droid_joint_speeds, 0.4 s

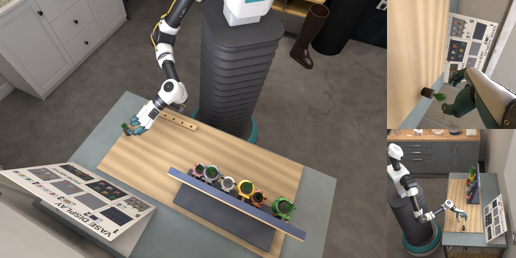R joints -17 33 101 -33 -74 22, 306 -557 111, -31 -77 -55, 93 -37 0, 52, tips 15 14 124, 24 80 126, 6 81 126, -10 40 66, -22 39 60. Torso joints 443. Base. Camera 843 -423 914, -49 11 -86, 23 97 -1

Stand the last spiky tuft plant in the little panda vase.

[0.01, -0.01, -0.02, -0.02, 0.00, 0.01, 0.46, 0.000, 0.000, 0.000, 0.000, 0.000, 0.000, 0.000, 0.000, 0.000, 0.000, 0.000, 0.000, 0.000, 0.000, 0.000, 0.000, 0.000, 0.000, 0.000]
